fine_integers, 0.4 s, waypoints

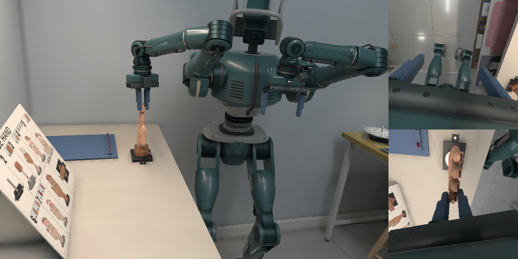R 178 -420 221, 10 5 -99, -51 86 -1, 17. L 350 45 280, 0 0 -100, 0 -100 0, 110. Base. Camera 1390 -327 586, -94 8 -34, 6 100 7
17840,-42036,22071,-8015,29244,290,1711,34966,4470,28031,31410,11,3,11000,0,0,0

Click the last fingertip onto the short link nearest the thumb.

17749,-42009,21078,-8043,29332,166,0,34962,4466,28030,31411,10,3,11000,-5,-8,3
